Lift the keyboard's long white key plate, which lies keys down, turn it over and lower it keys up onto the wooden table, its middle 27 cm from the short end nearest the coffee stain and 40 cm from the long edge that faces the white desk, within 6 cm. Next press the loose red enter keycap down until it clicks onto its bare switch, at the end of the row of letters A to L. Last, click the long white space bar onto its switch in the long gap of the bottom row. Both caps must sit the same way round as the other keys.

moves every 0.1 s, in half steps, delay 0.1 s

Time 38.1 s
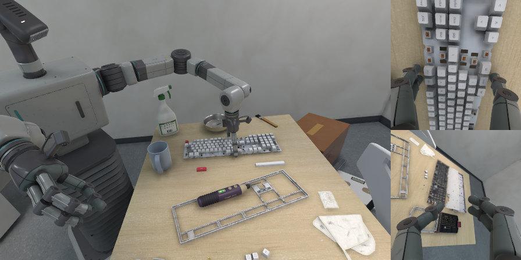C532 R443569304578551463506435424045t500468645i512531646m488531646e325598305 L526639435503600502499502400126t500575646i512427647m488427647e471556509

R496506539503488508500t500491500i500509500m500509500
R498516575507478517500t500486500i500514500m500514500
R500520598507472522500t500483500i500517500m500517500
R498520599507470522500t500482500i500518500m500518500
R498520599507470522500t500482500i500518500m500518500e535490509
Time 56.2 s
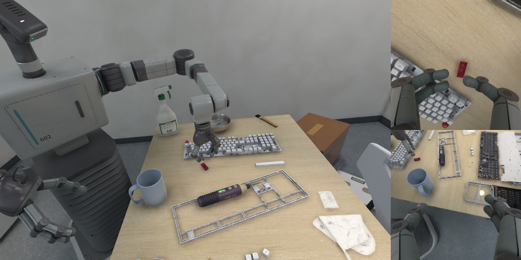C532 R416591322562577515523500403108t500437645i512562647m488562647e302602306 L493634407500600500417500444023t500521630i512481630m488481631e476555498

L485498493500518500500
hold
hold
L499498502
L499514502500498500500
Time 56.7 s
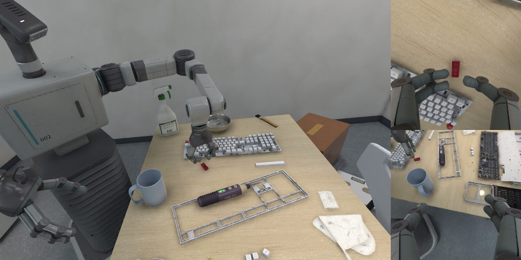C532 R416591322562577515523500403108t500437645i512562647m488562647e302602306 L490634405500600500411500454023t500521630i512481630m488481631e477555497

L502530501
L502534501
L500530500
L497524500
L496520502
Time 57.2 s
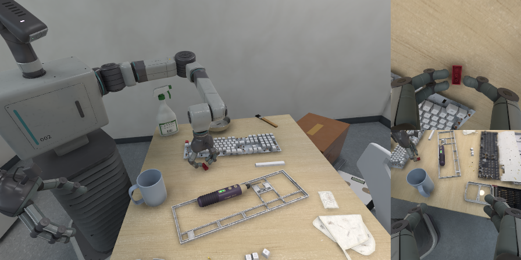C532 R416591322562577515523500403108t500437645i512562647m488562647e302602306 L491641405500600500411500454023t500521630i512481630m488481631e478557495

L499508502
hold
hold
Lt500496500i500503500m500503500
Lt500494500i500505500m500505500
Lm500505500
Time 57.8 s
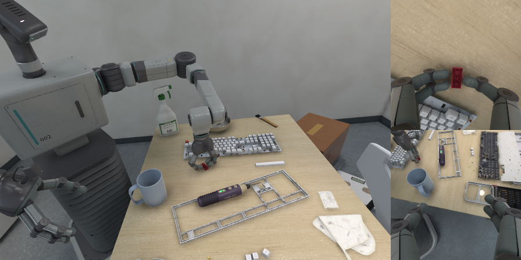C532 R416591322562577515523500403108t500437645i512562647m488562647e302602306 L491644405500600500411500454021t500520630i512481630m488482631e478558495

Lt500496500i500505500m500505500
Lt500500499i500505500m500502500
L497498500t500501499i500501500m500501499
Lt500499498i500500499m500501499
Lt500498498i500500499m500502499
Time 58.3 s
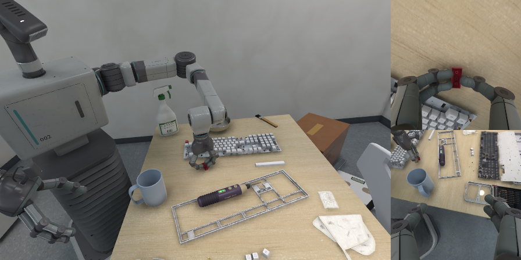C532 R416591322562577515523500403108t500437645i512562647m488562647e302602306 L491643405500600500411500454012t500516629i512487631m488487631e478558495

Lt500497499i500501500
hold
hold
L497496500i500502499m500503499
L492494501500498500500
